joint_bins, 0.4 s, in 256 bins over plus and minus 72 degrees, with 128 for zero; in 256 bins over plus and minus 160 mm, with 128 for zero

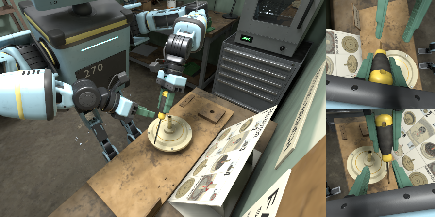R joints 137 45 -124 123 -89 19 -12, 462 -64 259, 34 70 -62, 93 -15 34, 46. L joints 120 27 -97 98 -74 57 -41, 492 -10 262, 13 -50 -85, -92 26 -29, 31. Torso joints 482. Base. Camera 807 -335 694, -50 51 -69, 73 69 -2

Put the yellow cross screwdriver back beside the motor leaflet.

128 128 128 128 128 128 128 108 123 137 128 141 120 111 138 1 128 128 128 128
